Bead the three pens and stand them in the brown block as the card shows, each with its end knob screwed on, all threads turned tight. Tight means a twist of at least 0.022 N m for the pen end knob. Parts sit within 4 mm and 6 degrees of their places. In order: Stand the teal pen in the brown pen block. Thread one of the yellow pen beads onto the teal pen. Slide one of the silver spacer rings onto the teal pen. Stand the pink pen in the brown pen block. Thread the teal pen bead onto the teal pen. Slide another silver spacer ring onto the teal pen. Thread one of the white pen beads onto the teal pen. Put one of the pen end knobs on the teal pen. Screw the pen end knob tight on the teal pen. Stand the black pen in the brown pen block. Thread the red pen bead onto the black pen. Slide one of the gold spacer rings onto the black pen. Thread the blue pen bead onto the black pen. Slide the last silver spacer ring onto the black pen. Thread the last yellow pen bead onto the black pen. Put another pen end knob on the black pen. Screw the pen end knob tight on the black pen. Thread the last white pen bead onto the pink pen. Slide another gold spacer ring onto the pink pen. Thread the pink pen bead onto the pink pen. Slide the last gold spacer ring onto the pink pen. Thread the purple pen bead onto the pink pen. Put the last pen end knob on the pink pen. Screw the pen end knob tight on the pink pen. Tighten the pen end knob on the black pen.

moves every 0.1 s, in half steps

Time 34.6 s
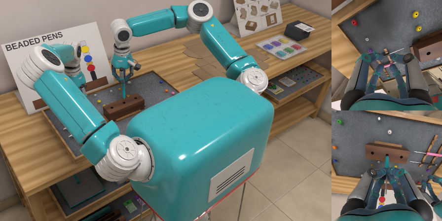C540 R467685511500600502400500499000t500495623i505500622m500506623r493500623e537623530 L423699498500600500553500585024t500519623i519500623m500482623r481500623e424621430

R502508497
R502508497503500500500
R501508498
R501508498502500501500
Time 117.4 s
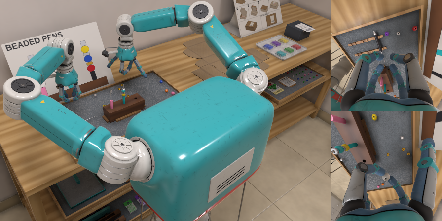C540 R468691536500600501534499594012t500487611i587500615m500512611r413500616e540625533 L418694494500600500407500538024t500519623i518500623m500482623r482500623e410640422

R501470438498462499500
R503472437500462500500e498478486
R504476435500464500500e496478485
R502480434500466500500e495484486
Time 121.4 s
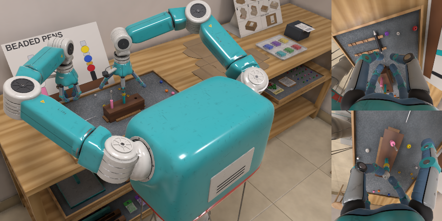C540 R467693511500600500487500599018t500484611i586500616m500515612r414500617e536623529 L418694494500600500407500538024t500519623i518500623m500482623r482500623e410640422

R501458498i505500497r494500496 L512498517502500501500
R507436500500498500500i506500496r496500497e513470490 L523500535504500501500
R534446511500486500500i508500494r492500493 L538510556508500503500
R564472521500472500500r495500496 L549522572510500503500
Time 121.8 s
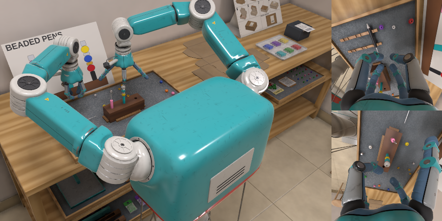C540 R470683512500600500482500598024t500482611i592500612m500519612r410500614e540618529 L422695501499600503407498538024t500519623i518500623m500482623r482500623e413641428

R578488529500466500500i504500497r494500495 L553530580510500503500
R580494530500466500500i503500498 L551532579510500503500
R578498526500466497500r498500498 L551532576512500501500
R578504526500466497500e571498529 L551534576512500501500
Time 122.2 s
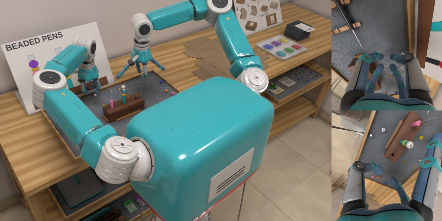C540 R487682518500600500458500591024t500481611i596500608m500519612r405500609e557617537 L434702519498599511408494538024t500519623i518500623m500482623r482500623e423646442

R580510527500466500500r499500499 L549536577510500503500
R578512526500466500500r497500498 L551536576510500503500
R578518526498466499500 L549536572510500503500
R575524527500464497500r498500498 L541536566510500503500
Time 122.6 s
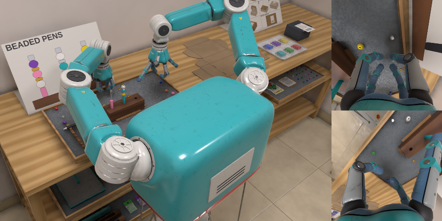C540 R504685524500600500435500576024t500481611i596500608m500519612r404500609e574619543 L444711536496598518408490537024t500519623i518500623m500482623r482500623e439654454

R574530525501466498500 L529528547509500502500
R570530523500468500500 L520518527
R555524517500474500500 L509510514
R539518512500482500500 L505506506503500500500
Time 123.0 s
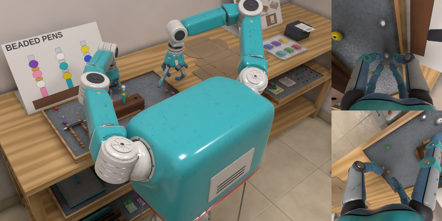C540 R519692530500600500419500559024t500481611i596500608m500519612r404500608e588624546 L449716543496598521408488537024t500519623i518500623m500482623r482500623e451659460

R522512507498488499500
R512506504501494498500 L501498498
R504500501501498498500e501494498
hold
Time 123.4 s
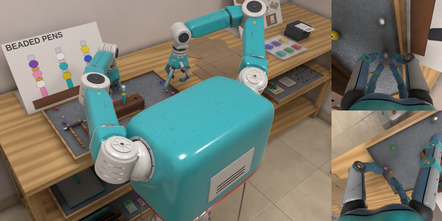C540 R522694531501600500416500554024t500481611i596500608m500519612r404500608e591625546 L449717544496597522408488537024t500519623i518500623m500482623r482500623e451659460

R500496497
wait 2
Rt500500501
Rt500494506i497500503m500506505r503500503
Rt500478513i489500508m500523513r511500508
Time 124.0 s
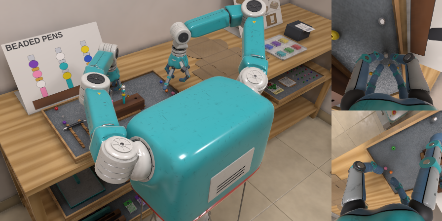C540 R522694531501600500416501554026t500481612i596500609m500520612r404500609e591625546 L449717544496597522408488537024t500519623i518500623m500482623r482500623e451659460

Rt500463513i481500512m500539513r519500512
Rt500456507i480500512m500546507r521500512
Rt500467501i485500508m500535500r515500508
Rt500479497m500521497
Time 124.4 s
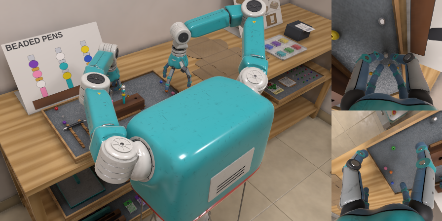C540 R522694531501600500416501554115t500436625i577500621m500564625r424500621e591625546 L449717544496597522408488537024t500519623i518500623m500482623r482500623e451659460

Rt500491498
Rm500503499
Rt500504500i495500500m500497499r505500500 L500500500t500497500i498500500m500503500r502500500
Rt500513500i488500500m500488500r513500500 L497512500t500497499i495500498m500504498r505500498
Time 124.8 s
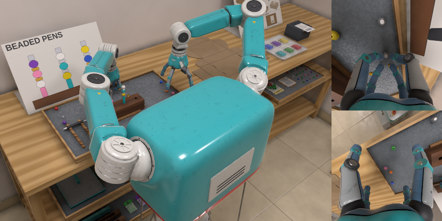C540 R522694531501600500416501554126t500428623i572500623m500572623r428500623e591625546 L449717544496597522408488537023t500518623i518500623m500482623r482500623e451659460

Ri488500500 L497526500502498501500t500498500i498500500m500502500r502500500
Rt500510500i489500500m500489500r511500500 L497526500t500498499i496500499m500503499r504500499
Rt500506500i489500500m500489500r511500500 L499518502t500500501i500500501m500500501r500500501
Rt500505500i489500500m500489500r512500500 L502508501t500497499i496500499m500503499r504500499
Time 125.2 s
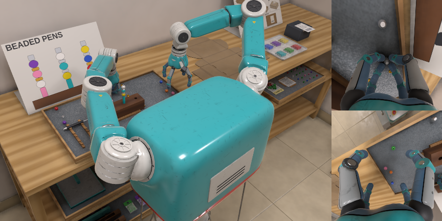C540 R522694531501600500416501554105t500441623i559500623m500559623r441500623e591625546 L448722544495597523408487536018t500516622i515500622m500485622r485500622e453663460

Rt500504500i489500500m500489500r512500500 L503500500t500501501i501500501m500498501r499500501
Rt500505500i489500500m500489500r512500500 Li503500501m500499501
Rt500507500i489500500m500489500r512500500 Lt500501501i504500502
Rt500508500i488500500m500488500r512500500 Li505500502
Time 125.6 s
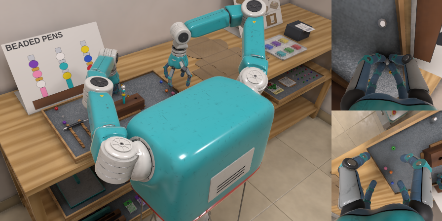C540 R522694531501600500416501554083t500448624i545500624m500545623r456500623e591625546 L448723545495597523408487536017t500516623i513500622m500486622r485500623e453663460

Rt500509500i488500500m500488500r512500500
Rt500509500i488500500m500488500r512500500 Lt500496500i501500502m500501501r504500500
Rt500509500i487500500m500487500r512500500 Lt500494500i498500502m500503501r505500500
Rt500512500i487500500m500487500r511500500 L499498502i497500501m500504501r506500500
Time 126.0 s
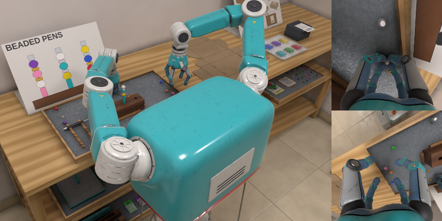C540 R522694531501600500416501554059t500459624i532500624m500532624r470500623e591625546 L448722544495597523408487536013t500513624i513500623m500486623r487500624e453663460

Rt500513500i494500500m500494500r506500500 Lt500494499i496500500m500505500r506500499
Rt500513500i494500500m500494500r505500500 L500500500t500499499i501500500r501500499
Rt500506499i496500499m500496499r503500499 Lt500496497i495500497m500505497r506500496
Rt500503499i492500498m500492498r508500498 Lt500496497i494500497m500505497r507500496
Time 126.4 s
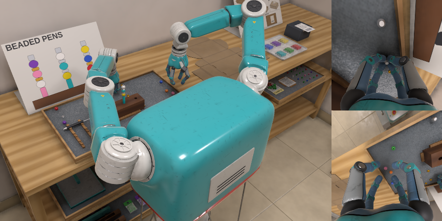C540 R522694531501600500416501554037t500473624i523500624m500523624r477500623e591625546 L448722545496597523408487536009t500511623i512500623m500489624r489500623e454663461

Rt500503499i498500499m500498499r501500499 Lr506500497
Rt500505499i495500498m500495498r504500498 Li495500498
Rt500502500i503500501m500503501r497500501 Lt500496499
Ri499500500m500499500r501500500
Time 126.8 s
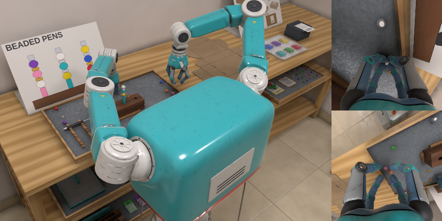C540 R522694531501600500416501554029t500477622i519500622m500519622r480500622e591625546 L448723545495597523408487536008t500510623i511500623m500489623r489500623e454663461

Rt500501499i498500499m500498499r503500499
Rt500500501i501500500m500501500r499500500
Rt500503499i497500499m500497499r503500499
L503500490494500501500
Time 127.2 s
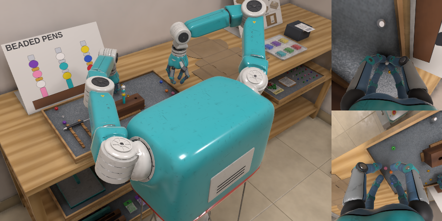C540 R522694531501600500416501554028t500477622i519500622m500519622r481500622e591625546 L448723545495597522408487536008t500510624i511500623m500489623r489500623e454663461

Rt500501500i503500501m500503501r497500501 L504500481488502499500
L508500473485502496500
Rt500499501 L509500469484500495500
Rr498500501 L507500468482500497500
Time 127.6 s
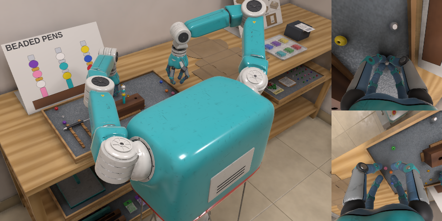C540 R522694531501600500416501554030t500478623i521500623m500521623r478500622e591625546 L449723539498599512408494538008t500510624i511500623m500489623r489500623e454663461

L507500468482500497500
L507500470484500498500
L506500472485500496500
L506500482490500497500
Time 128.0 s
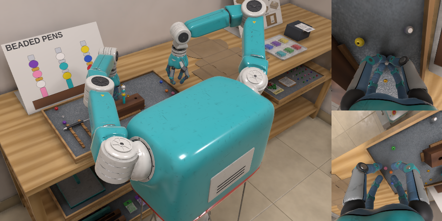C540 R522694531501600500416501554031t500477623i522500623m500522623r478500623e591625546 L450723534499600502408499538008t500510624i511500623m500489623r489500623e454663461

hold
hold
hold
R492494494498500509500 L502478497t500495497i493501497m500506497r506501498
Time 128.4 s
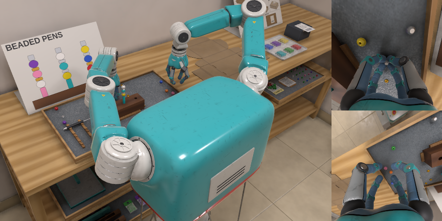C540 R521694531500600500416500554031t500477623i522500623m500522623r478500623e591625546 L451722533500600500407500538008t500510624i511500623m500489623r489500623e455663461

R480490490498502516500 L505450494t500494497i492501496m500508496r508501497
R468492483496502525500 L510422487
R454496478494504531500 L516404482t500494497
R450500477495504534500 L521398478
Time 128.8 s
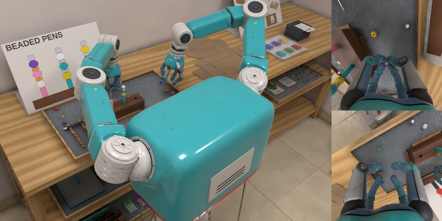C540 R512693527480598497419485556031t500478623i522500623m500522623r478500623e592626546 L453705530500600500407500538008t500510623i511500623m500489623r490500623e448653459

R449502474495504534500 L525398474
R449502474495504534500 L529402469
R451504475493504535500e496512505 L533408463
R450506477493504535500 L545426451
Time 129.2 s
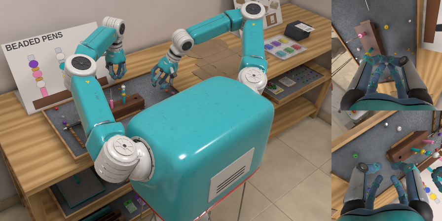C540 R500694522456589494426468559031t500478623i522500623m500522623r478500623e591629547 L460685523500600500407500538008t500510623i511500623m500489623r490500623e442640454

R450508477495504534500 L552448444
R448508476496504535500 L543476453
R450508477496504535500 L530496467
R451510475495502534500 L520502480
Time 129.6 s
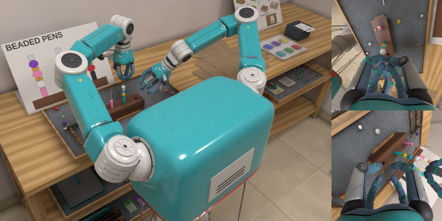C540 R488696517435575493438452563031t500478623i522500623m500522623r478500623e587634550 L468681514499600500407499538008t500510623i511500623m500489623r490500623e437634449

R450512477495502534500 L511502488
R454512478495504534500
R457512480494504531500
R468510486496502525500
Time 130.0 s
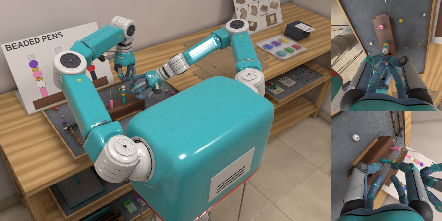C540 R478699513419558491452443566031t500478623i522500623m500522623r478500623e582649553 L469682513500600500407500538008t500510623i511500623m500489623r490500623e436634449

R480508490498502516500
R492504494500502510500
R497502498
hold
